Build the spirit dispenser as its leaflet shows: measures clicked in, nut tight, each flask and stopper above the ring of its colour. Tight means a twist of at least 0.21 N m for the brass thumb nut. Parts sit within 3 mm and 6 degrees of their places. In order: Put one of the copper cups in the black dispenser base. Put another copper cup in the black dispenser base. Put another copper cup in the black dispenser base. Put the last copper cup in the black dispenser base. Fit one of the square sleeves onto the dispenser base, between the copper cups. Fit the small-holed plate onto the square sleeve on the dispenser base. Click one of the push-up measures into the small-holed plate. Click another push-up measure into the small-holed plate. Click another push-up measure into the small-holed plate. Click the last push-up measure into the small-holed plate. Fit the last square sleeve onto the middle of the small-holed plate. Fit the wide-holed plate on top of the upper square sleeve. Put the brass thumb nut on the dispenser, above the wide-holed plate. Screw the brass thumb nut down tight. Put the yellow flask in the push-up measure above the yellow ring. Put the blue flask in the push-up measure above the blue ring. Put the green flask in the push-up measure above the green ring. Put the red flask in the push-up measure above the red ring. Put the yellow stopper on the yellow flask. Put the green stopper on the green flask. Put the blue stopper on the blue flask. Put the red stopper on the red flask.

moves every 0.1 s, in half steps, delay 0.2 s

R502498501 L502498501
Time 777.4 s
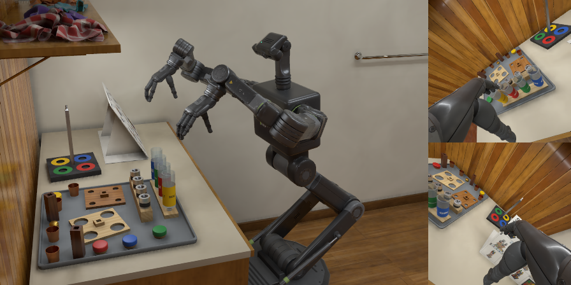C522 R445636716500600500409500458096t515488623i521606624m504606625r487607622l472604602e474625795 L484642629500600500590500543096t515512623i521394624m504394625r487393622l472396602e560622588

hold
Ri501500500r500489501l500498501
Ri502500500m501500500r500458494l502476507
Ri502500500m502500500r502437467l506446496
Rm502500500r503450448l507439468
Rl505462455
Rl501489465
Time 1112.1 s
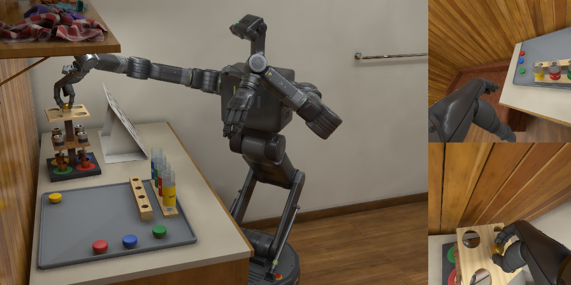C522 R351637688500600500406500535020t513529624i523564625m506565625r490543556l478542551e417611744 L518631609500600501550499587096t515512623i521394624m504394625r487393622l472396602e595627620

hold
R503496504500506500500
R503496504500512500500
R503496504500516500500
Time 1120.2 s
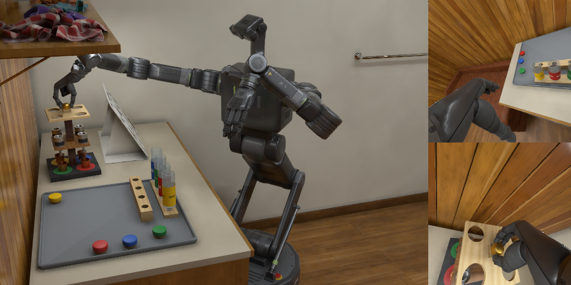C522 R351637688499600500400499508023t512527624i525565626m504566625r490543556l478542550e416614751 L518631609500600500550499587096t515512623i521394624m504394625r487393622l472396602e595627620

R504496502500486500500t500494500i499505500m500506500r500499501l500499501
R504498502500472500500t502495500i499506500m501505500r500500503l501497503e498502521
R504498502500450500500t503497500m501502500r500498506l500499504
R504496500500436500500m501500500r500499503l500499503
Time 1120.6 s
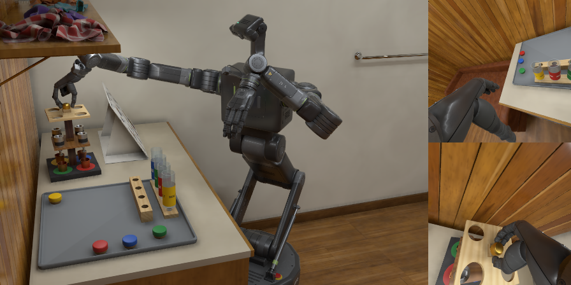C522 R351637689500600500400500502031t512523624i524568626m504570625r490542557l478541551e416614752 L518631609500600501550499587096t515512623i521394624m504394625r487393622l472396602e595627620

R504498502500442500500t501501500i500500499r500497504l500500505
R503496499498458499500t501501500i500499500m501500500r500498503
R503496499498476499500l501500504
Rr500500502
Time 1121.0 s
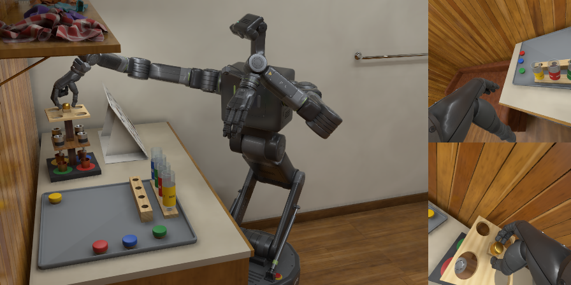C522 R352637689500600500407500464035t514522624i524571625m506571625r490540562l478539556e415616759 L518631609500600500550500587096t515512623i521394624m504394625r487393622l472396602e595627620

hold
Rr500501501
Rr500501501
R502496501t500504500i500495500m500495500r500501501
hold
R501496498t500504500i500495500m500495500
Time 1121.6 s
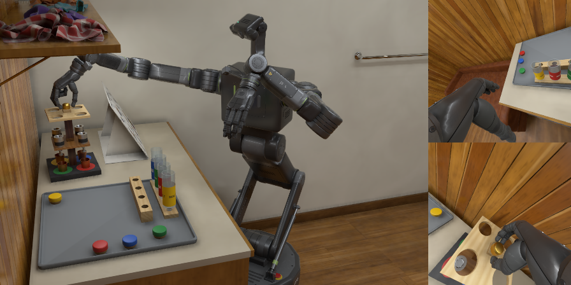C522 R352637689500600500409500458034t515522624i524571625m506571625r490540565l479540559e415616760 L518631609500600501550499587096t515512623i521394624m504394625r487393622l472396602e595627620

Rt500503500i500495500m500495500
Rt500499500i500495500m500495500
Ri500499500m500499500
Rt501514497i499494498m500495497r500500499l500500499
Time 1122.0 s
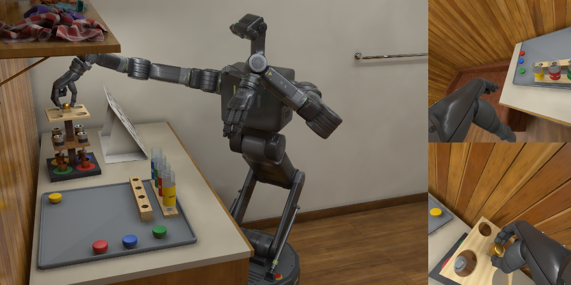C522 R351637688500600500409500458025t515525624i524565626m506566625r490540566l479540559e415616760 L518631609500600500550500587096t515512623i521394624m504394625r487393622l472396602e595627620

Rt503528491i498488495m499489494r500500497l500500497
Rt504536485i497483493m499484492
R504496502499502502500r500500497
R504496502499504502500t505534486i497483494m500483493r500500497l501501498
R502496501500506500500l501501498
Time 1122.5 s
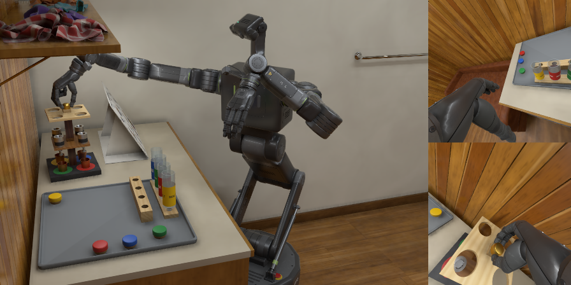C522 R351637688500600500409500458021t514528624i524563625m506564624r491540563l479540557e415616760 L518631609500600500550500587096t515512623i521394624m504394625r487393622l472396602e595627620

R502496501500512500500r499500497l500501498
R502496501500516500500
R502496501500522500500r500501497l500500498
R503496504500524500500e501490489
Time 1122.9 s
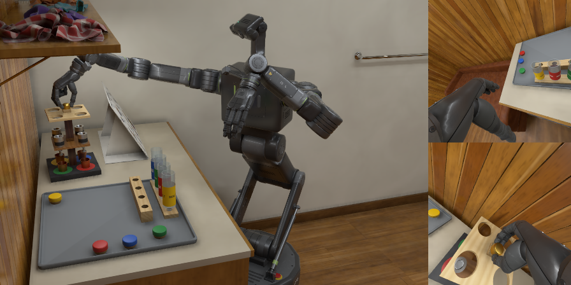C522 R351637688500600500408500462021t514528624i523563625m507564625r490540560l479541555e415616760 L518631609500600500550500587096t515512623i521394624m504394625r487393622l472396602e595627620

R503496504502524501500t508534486r500501498l500501498
R503496504502520501500
R503496504500516500500
Rt511534486m498481491r500501499l500500499
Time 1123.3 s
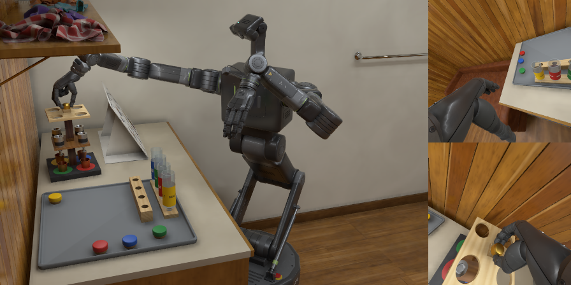C522 R351637688500600500403500477021t510528624i524562625m507565625r490541557l478541552e416615757 L518631609500600501550499587096t515512623i521394624m504394625r487393622l472396602e595627620

hold
Rt513534486r500501499
hold
hold
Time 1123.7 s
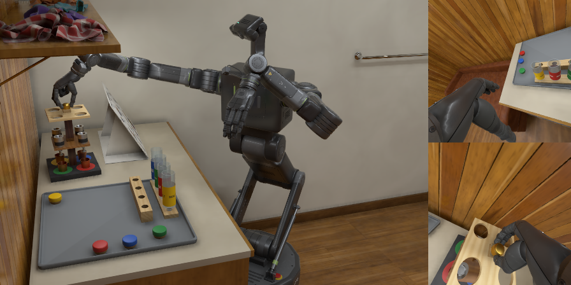C522 R351637688500600500402500482020t509528623i524562625m506565625r490542556l478542551e416615757 L518631609500600501550499587096t515512623i521394624m504394625r487393622l472396602e595627620

R502496505500506500500t514534485r499501500
R502496505500508500500
R502496505500510500500t515535485
R502496505500510500500
R502496505500510500500
R502496505502508501500
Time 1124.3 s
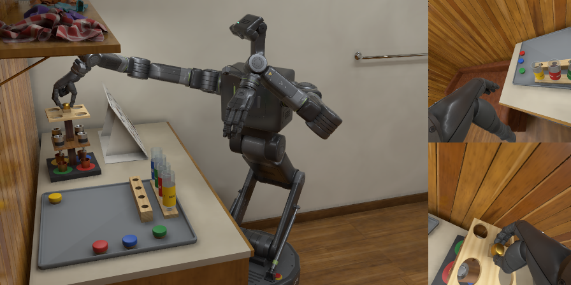C522 R351637688500600499401500485021t510528624i524562625m506565625r489543556l478542551e416614756 L518631609500600501550499587096t515512623i521394624m504394625r487393622l472396602e595627620

Rt516535485
R502496505500504500500
hold
hold
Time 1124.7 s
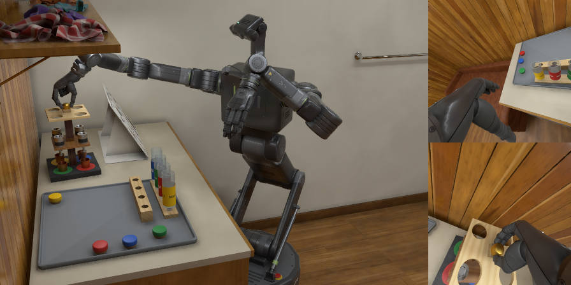C522 R351637688499600500401499488021t511528624i524563625m506565625r489543556l478542551e416614756 L518631609500600501550499587096t515512623i521394624m504394625r487393622l472396602e595627620

Rt502531486m499480490
Rt490517492m500485493
Rt490509497i499486495m499486494
R509494505
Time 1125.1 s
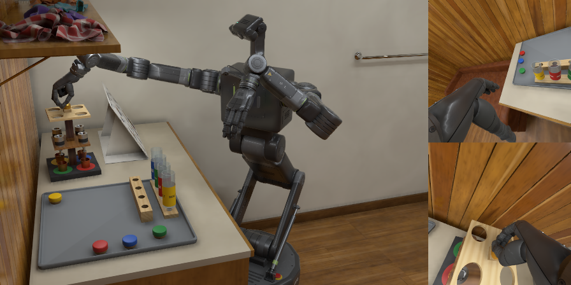C522 R350638688499600499401499489000t530552615i522557623m506559623r489543556l478542551e416614756 L518631608500600501550499587096t515512623i521394624m504394625r487393622l472396602e595627620

R504494500t491510496i498485495m499485494
R499494497t491512494i497483494m500485493
R498490495m501485493
R501484494t492513493i499483493m501485493
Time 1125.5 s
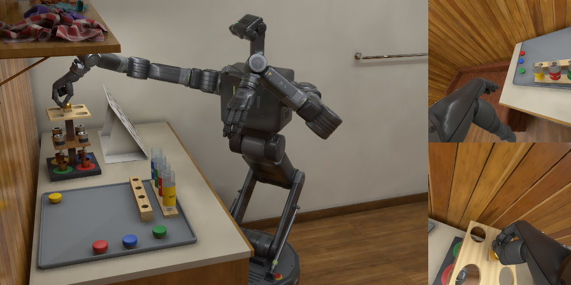C522 R350637688499600499401499490000t529552617i523556624m505557623r489543556l478542551e416614755 L518631609500600500550500587096t515512623i521394624m504394625r487393622l472396602e595627620

R505478491500500500500t492515493i499483493m500486493
R507472488t492516492i497482493m497486493
R508464489t492517491m499486493
R507470490m502489494
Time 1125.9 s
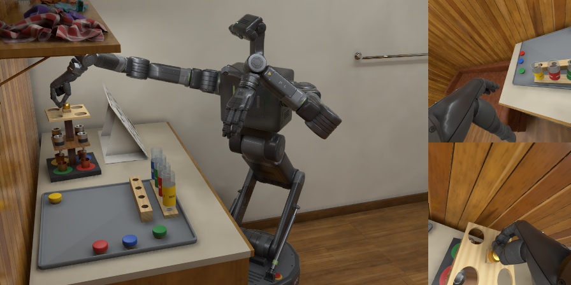C522 R348636688500600500400500491000t528551618i525556625m506552623r489543556l478542551e416613752 L518631609500600500550500587096t515512623i521394624m504394625r487393622l472396602e595627620

R506466492t496517490i502480491
R507476495t496516491i503481492m500494496
Rt494518490i500480492
R500498500t492520489m500498500
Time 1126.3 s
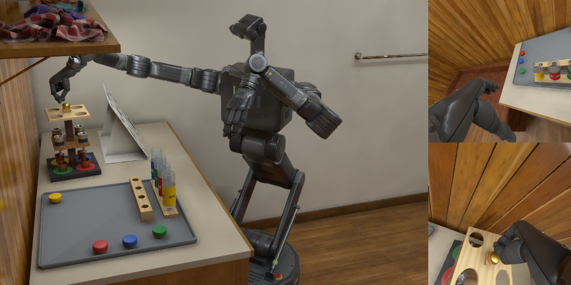C522 R349631686500600499400500490000t526551619i519555625m506542618r489543556l478542551e417610748 L518631609500600500550500587096t515512623i521394624m504394625r487393622l472396602e595627620

Rt492519489i490480491
Rt492511494i495482493m500502503r500501498l500501498
Rt491503498i495487496m501506505
R509496496502498501500t495498500i493492498m501508505l500500499 L507498499497500501500
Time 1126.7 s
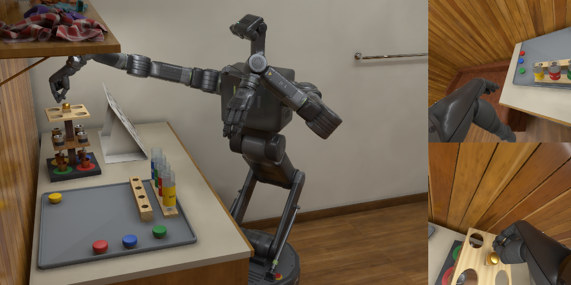C522 R348630685500600500400500490000t526551619i527557627m505538617r489543556l478542551e417610748 L518631609500600501550499587096t515512623i521394624m504394625r487393622l472396602e595627620

R525498479506492501500t499485503i499504501m501518506r500498502l500499501 L519498494490500506500e533494502
R548502457512484502500t498466505i502521502m502533507r500497508l501498505 L533498486483500511500e561492505
R571504436519476503500t497457504i501527501m502537506l501498506 L553498476475500516500
R583506424522472505500t498467502i500523500m500529501l501498509 L568500471470500518500
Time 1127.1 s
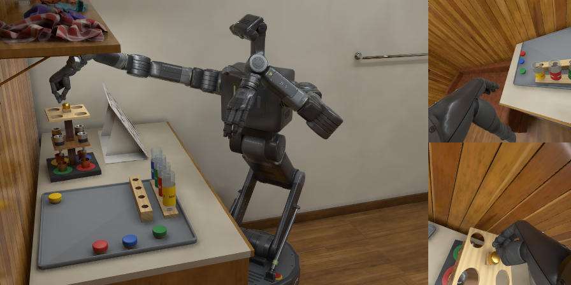C522 R350630684500600501401500488000t517550618i525555627m505542619r490543555l477542550e417610747 L519631608499600498550502587096t515512623i521394624m504394625r487393622l472396602e597627620

R588510420524470506500t499484500i498515498m499516500r500500502l501499506 L581500464466500521500
R589514423523470508500i498507498m499508500r500500502 L585500459466500521500
R590516425522470510500r500500502e514494457 L590500459467500519500
R591520428522470510500t500500501r500500502e517490452 L586500462472500514500
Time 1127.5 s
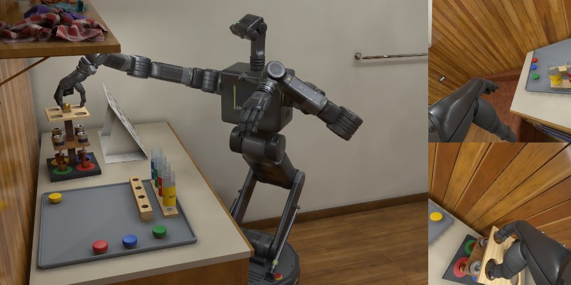C522 R367632668494598517405500468061t514508623i525584627m506584626r490541563l478539559e419610738 L533631601485596475548529583096t515512623i521394624m504394625r487393622l472396602e623632625

R591520428520470509500r500500502 L569500469478500511500
R591522431519470510500t501501501i500499500 L545500479486500509500
R591526431520470513500i500499499 L521500491493500505500
R592528434520470513500 L505498498
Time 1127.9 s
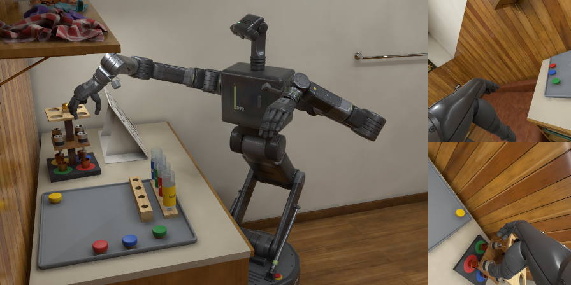C522 R382636656484595528413499451063t514507624i524586626m506585626r490541565l479539560e421608731 L546631593477589460544546577096t515512623i521394624m504394625r487393622l472396602e640634634

R592526438518470514500t500501500e527500444
R597526438517470516500e532498444
R596526440517472516500e537498443
R596526440514472516500
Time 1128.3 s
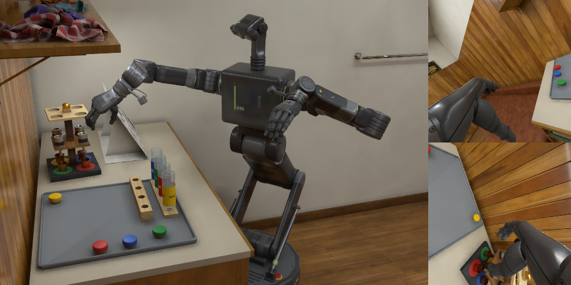C522 R400641642468588536425500434062t515508624i524585625m506585626r490541566l479539560e426609719 L549631591475587457543550575096t515512623i521394624m504394625r487393622l472396602e643634637

R596524440514472516500
R596524440513472518500
R595524442511472517500e555502439
R595524442509474516500 Le498504499
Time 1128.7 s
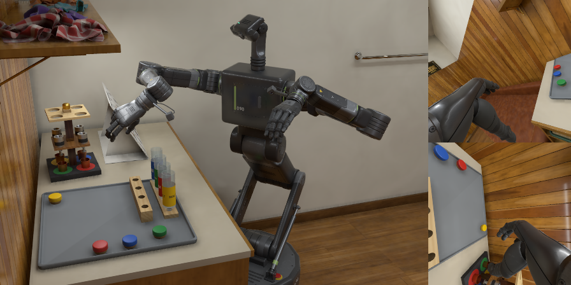C522 R419647629451579537440500420061t515509624i524585625m506585626r490541566l479539560e434610707 L549631592475587457543550575096t515512623i521394624m504394625r487393622l472396602e643635637

R595522442508474518500
R593524441508474518500
R593520441507474517500
R592522443507476517500
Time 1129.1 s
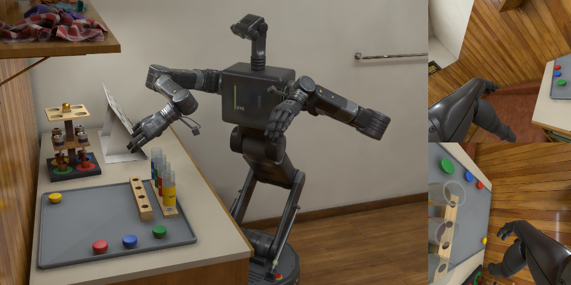C522 R438651616435569532455500411061t515509624i524585625m506585626r490541566l479539560e446611695 L549631592475587457543549575096t515512623i521394624m504394625r487393622l472396602e643635637

R588524445505478516500
R577522450503480515500e569542460
R556518464502484510500e546550473
R536514479501490507500e532544483
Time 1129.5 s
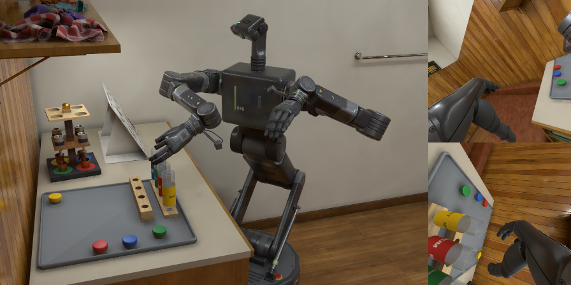C522 R456656604423559524471500404061t515509624i524585625m506585626r490541566l479539560e462615684 L549631591475587457543550575096t515512623i521394624m504394625r487393622l472396602e643635637

R515508492e515528492
R504504500499498502500e506518497
Re501514498
hold
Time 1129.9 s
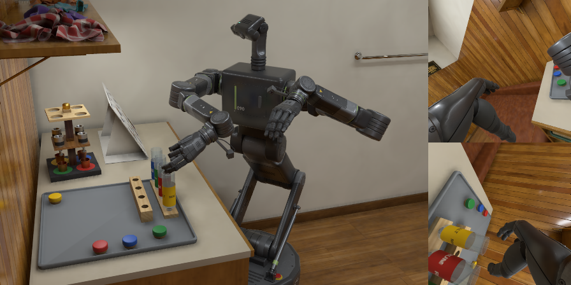C522 R464659598418554518478500402061t515509624i524585625m506585626r490541566l479539560e469623680 L549631591475587457543550575096t515512623i521394624m504394625r487393622l472396602e643635637

hold
hold
hold
hold
hold
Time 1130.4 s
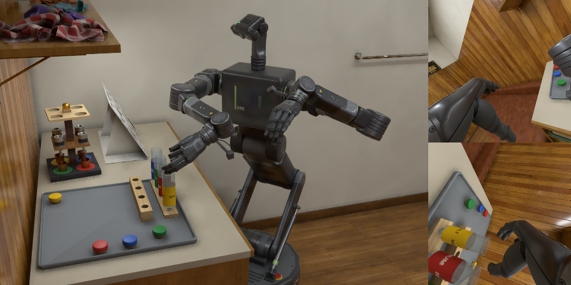C522 R464659598418554518478500402061t515509624i524585625m506585626r490541566l479539560e468625680 L549631591475587457543549575096t515512623i521394624m504394625r487393622l472396602e643635637

R495498504 L497496505
hold
L498496504
hold
L501496503
Rt500501500i500498500m500499500
R500510504t500504500i500497500m500498499
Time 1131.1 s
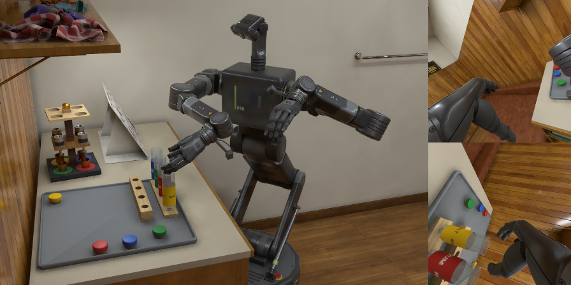C522 R464659598418554518479500402061t515509624i524585625m506585626r490541566l479539560e468625680 L549631592475587457543549575096t515512623i521394624m504394625r487393622l472396602e643635637

R500526504t500501500i500499500m500499500e501528498
R498540504m500499500e501544498
R499544502e505544498
R499538502
R501530503
